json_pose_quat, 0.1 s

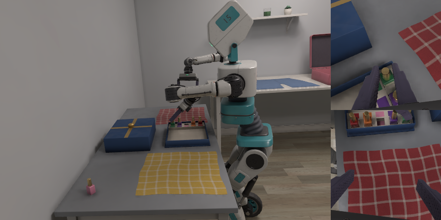R 420 -245 177, 0 39 -92, 100 0 0, 128. L 471 -1 74, 68 -5 -73, -7 -100 -1, 26. Base. Camera -50 1553 648, 33 -90 -29, -94 -32 -8
{"right": {"position": [0.420, -0.245, 0.177], "rotation": [0.142, -0.694, -0.692, -0.141], "gripper": 0.128}, "left": {"position": [0.471, -0.001, 0.074], "rotation": [0.011, 0.929, -0.036, 0.367], "gripper": 0.026}, "base": [0.000, 0.000, 0.000]}

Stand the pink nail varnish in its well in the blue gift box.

{"right": {"position": [0.420, -0.245, 0.176]}, "left": {"position": [0.471, 0.001, 0.109]}}
